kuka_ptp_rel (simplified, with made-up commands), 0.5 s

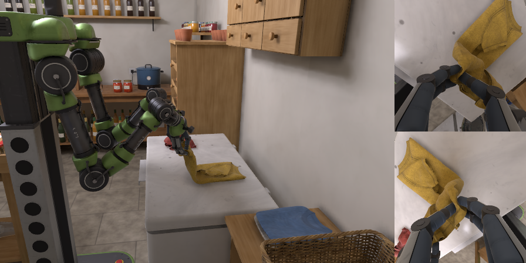R joints -14 5 132 21 -89 153, 501 -76 1011, 22 7 -97, -66 -72 -20, 0, tips 0 -13 145, 12 3 147, -12 6 147. L joints -22 6 132 12 -87 160, 493 39 1012, 22 -4 -97, 70 -69 19, 0, tips 0 5 143, 12 -8 147, -12 -11 142. Torso joints 617. Base. Camera 389 -1193 1484, 14 94 -32, 99 -15 1

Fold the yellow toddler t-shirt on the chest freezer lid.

R: PTP_REL {A1 1.35, A2 8.09, A3 -8.26, A4 0.88, A5 1.03, A6 -1.58}
R: GRIP(0.0)
L: PTP_REL {A1 3.63, A2 7.58, A3 -7.61, A4 2.60, A5 0.47, A6 -2.94}
